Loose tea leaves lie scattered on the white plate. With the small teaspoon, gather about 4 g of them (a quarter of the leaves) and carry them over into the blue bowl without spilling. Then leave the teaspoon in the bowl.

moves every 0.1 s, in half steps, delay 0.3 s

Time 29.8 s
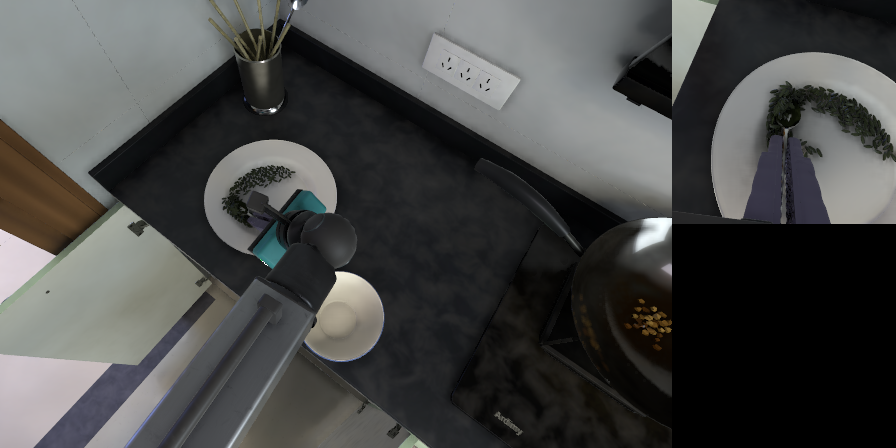C566 R467661323449575541560497580005e492604274

R500502500477506526500
R503492500490504527500
R506482501507502527500
R508474501524500522500
R512472503531500515500
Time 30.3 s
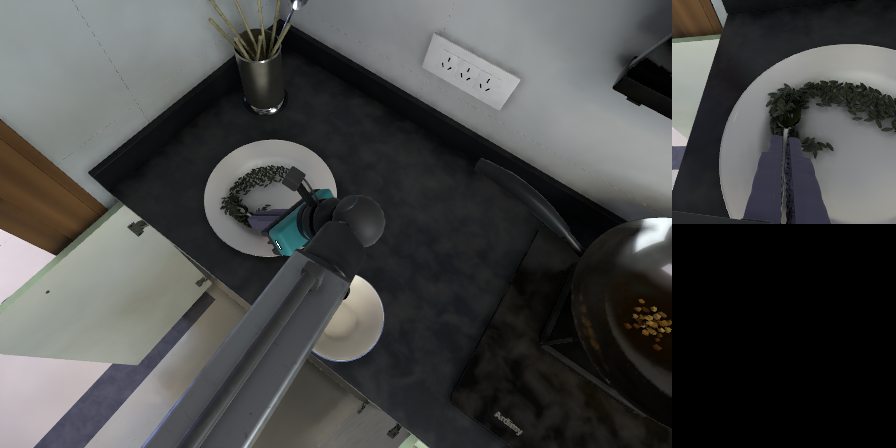C566 R467661323433569529562529573005e502609281

R515472507528500504500
R512474506519500496500
R508484504
R503494500503500498500
hold
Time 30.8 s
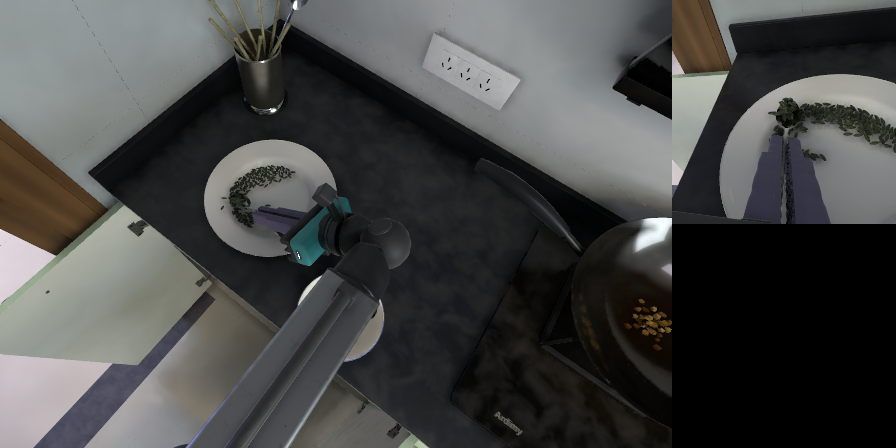C566 R470655324425552541558521578005e508612275

hold
hold
hold
hold
R505490494
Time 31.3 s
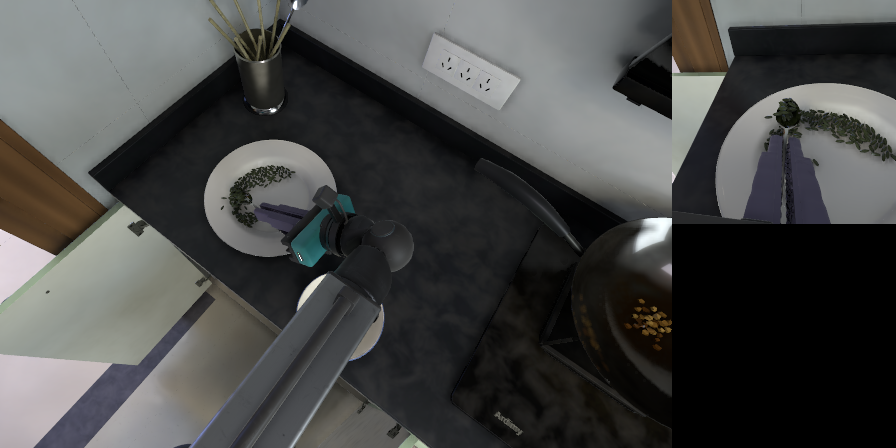C566 R470653324426553543559518579005e508611274

R515482484
R530474466
R542472449500498500500
R552476440
R558482433
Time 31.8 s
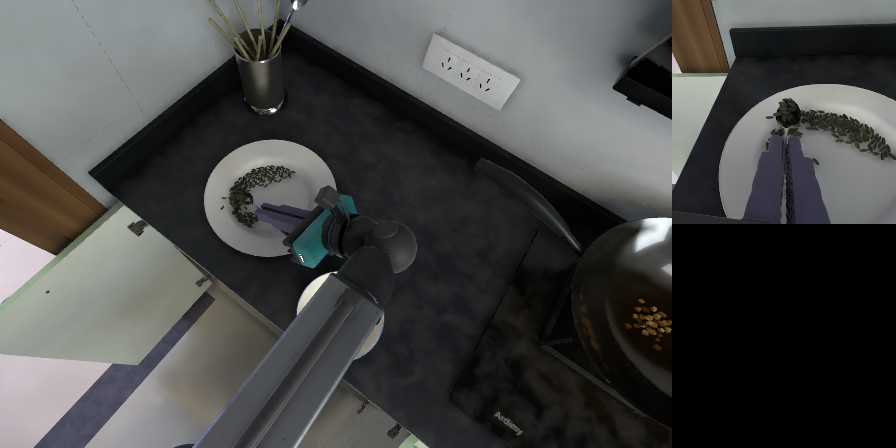C566 R473651322427553543559518579005e510608271

R561486431500498500500
R560488429
R560492429
R560496429500498500500
R561498431
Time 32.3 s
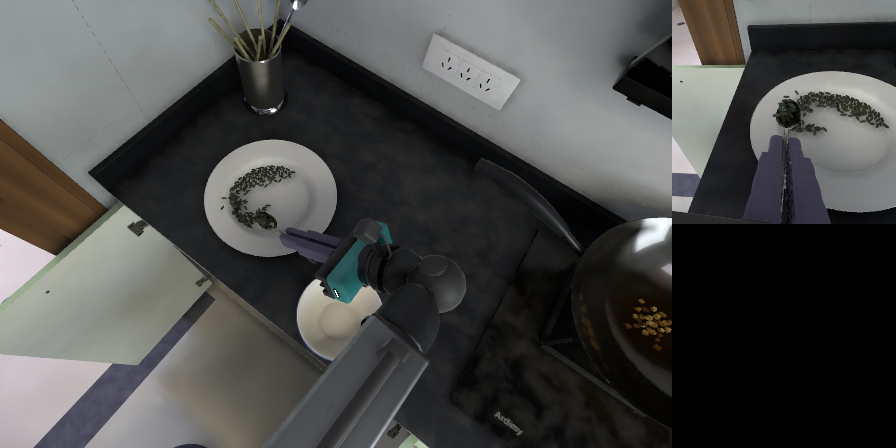C566 R487645305426553542558518580005e523604256

R561498431498496501500
R558498433
R554500436
R551502441
R544504448
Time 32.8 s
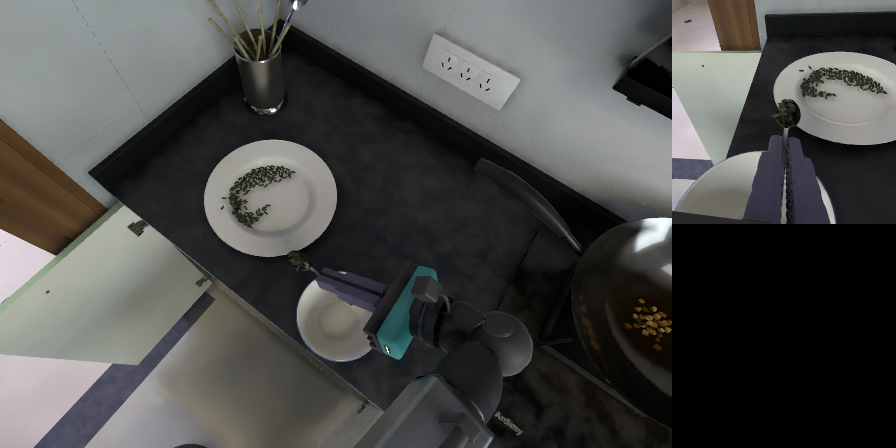C566 R503644286425552541556518580005e538604241

R533504461
R524502472
R512500486
R504500495
hold
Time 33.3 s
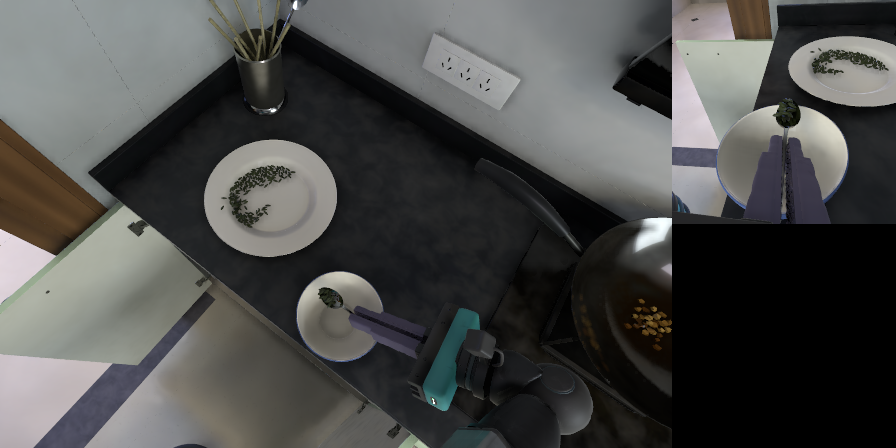C566 R514645274425552540556518581005e546604231

hold
R503498498494500492500
R506498495488500484500
R509496491484500475500
R510496490480500470500
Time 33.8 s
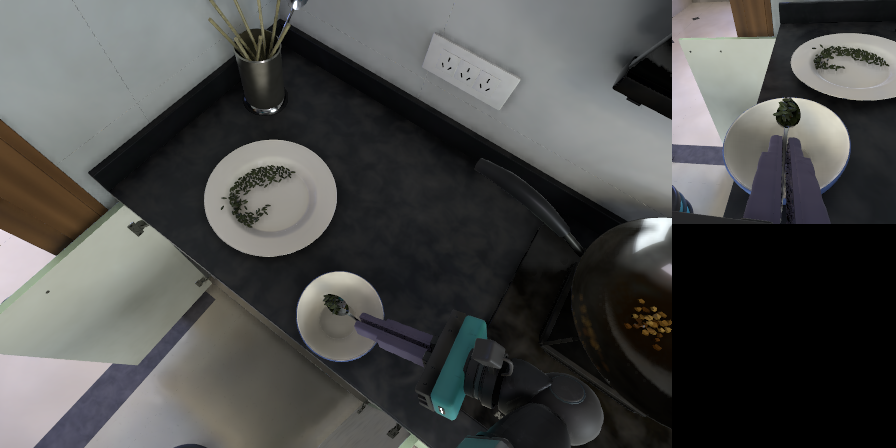C566 R516645272426555539556519580005e547603230

R510496490478500469500
R510496493478500469500
R509498491476500468500
R507496492476500468500
R504498495476500468500
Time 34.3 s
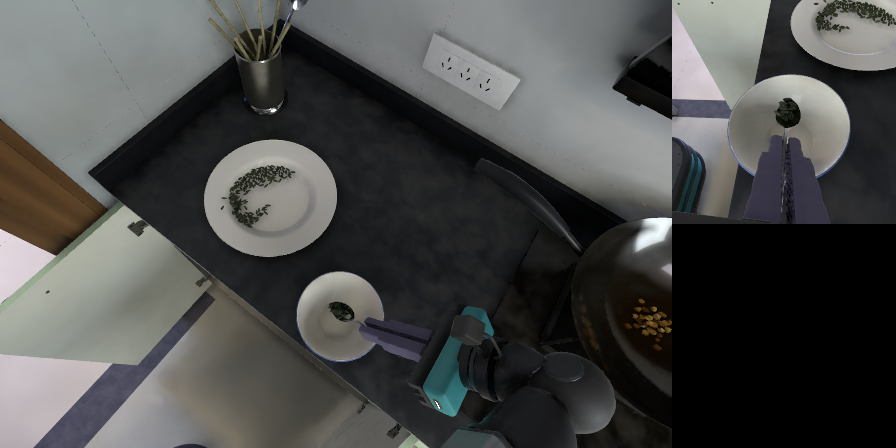C566 R518644269443577528561518577005e538588235

R500498500476500468500
R495500504478500469500
R492498506478500469500
R490500507476500468500
R489502508475500469500
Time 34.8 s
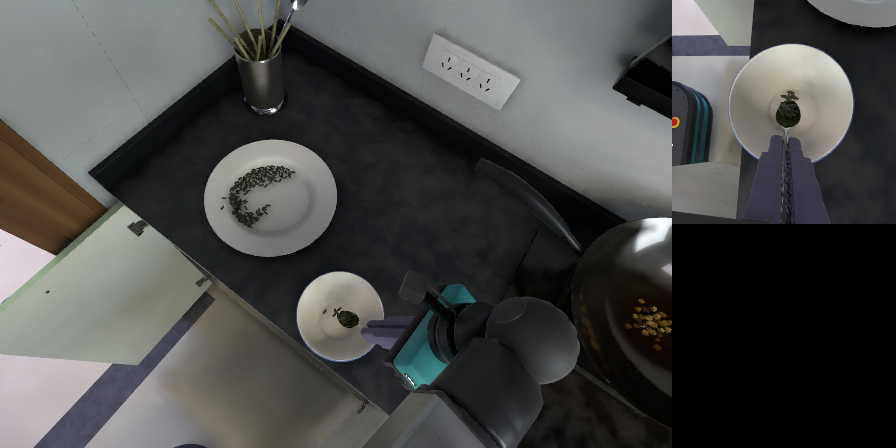C566 R518644268468594509566515574005e523578245

R489502508476500470500
R489502508478500469500
R489504508476498468500
R489506508478498469500
R492504506486500481500
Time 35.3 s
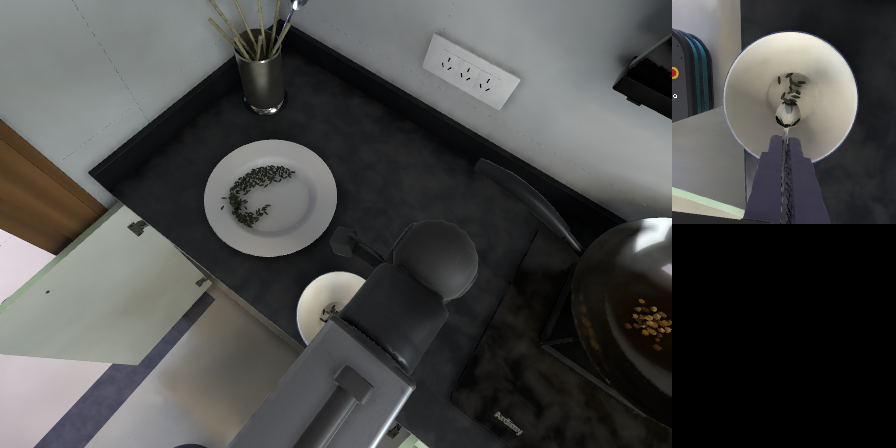C566 R516644270496599488570512571005e504575259

R496496505498502494500
R494464512516502501500
R486436528530504500500
R474436553537506500500
R466458579537506500500
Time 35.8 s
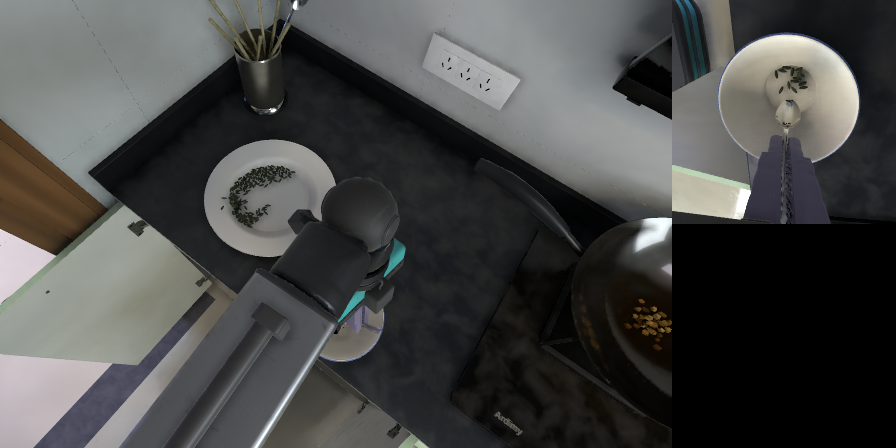C566 R514642273510598482571506570005e493574265

R461482600534504500500
R459498607532504499500
R460510608532506499500
R460520608533504501500
R462528604533504501500
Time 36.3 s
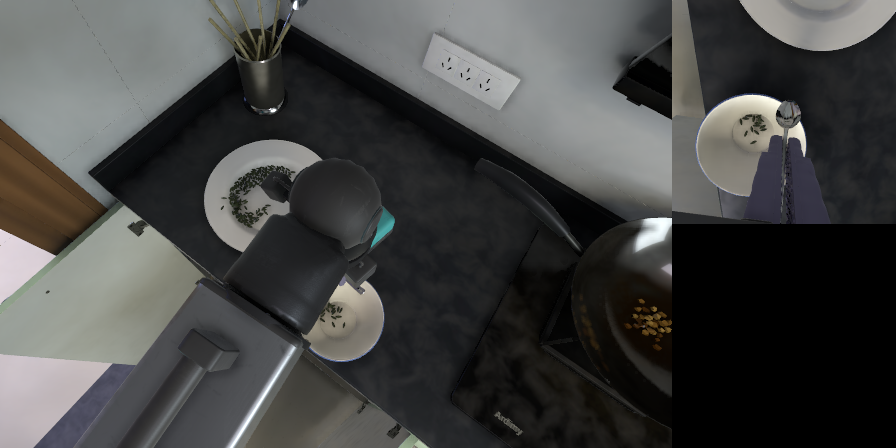C566 R505633293511599512575484565005e485565264

R463534602533504501500
R463542599534506500500
R464552593536506498500
R468558578536506498500
R470560564537504500500
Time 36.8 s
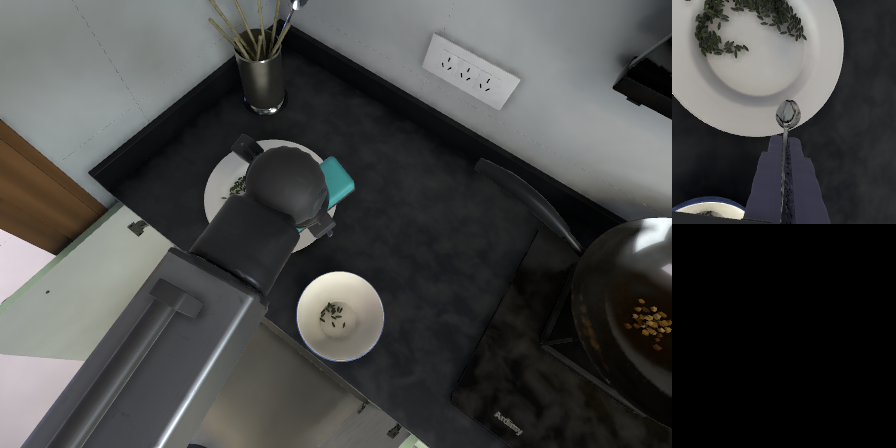C566 R495640321512591539577467554005e476576271

R475562548537504500500
R479560533534504500500
R479548518522504499500
R474534512
R465518510
